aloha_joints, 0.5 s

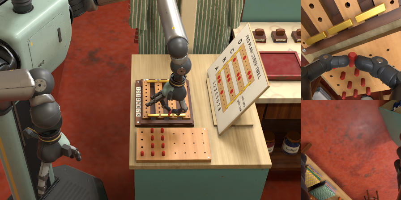R joints 158 60 -144 119 -85 30 45, 421 -383 282, 0 0 -100, 0 100 0, 126, tips 0 -75 145, 23 74 147, 0 74 147, -23 74 147. L joints 107 32 -124 97 -64 18 -30, 523 195 71, -11 -5 -99, 99 -6 -11, 6, tips 0 14 129, 23 -94 136, 0 -9 131, -23 -92 138. Torso joints 776. Base. Camera 1007 -999 1300, -32 67 -67, 90 44 1
[1.868, 0.565, -2.166, 1.696, -1.117, 0.314, -0.523, 0.05, 0.000, 0.014, 0.129, 0.023, -0.094, 0.136, 0.000, -0.009, 0.131, -0.023, -0.092, 0.138, 2.756, 1.040, -2.510, 2.074, -1.480, 0.517, 0.791, 1.00, 0.000, -0.075, 0.145, 0.023, 0.074, 0.147, 0.000, 0.074, 0.147, -0.023, 0.074, 0.147, 0.776, 0.000, 0.000, 0.000]

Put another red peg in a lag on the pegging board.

[1.912, 0.470, -2.238, 1.824, -1.283, 0.185, -0.273, 0.00, 0.000, 0.011, 0.128, 0.023, -0.094, 0.135, 0.000, -0.007, 0.130, -0.023, -0.098, 0.133, 2.754, 1.041, -2.511, 2.075, -1.478, 0.514, 0.792, 1.00, 0.000, -0.075, 0.145, 0.023, 0.074, 0.147, 0.000, 0.074, 0.147, -0.023, 0.074, 0.147, 0.777, 0.000, 0.000, 0.000]
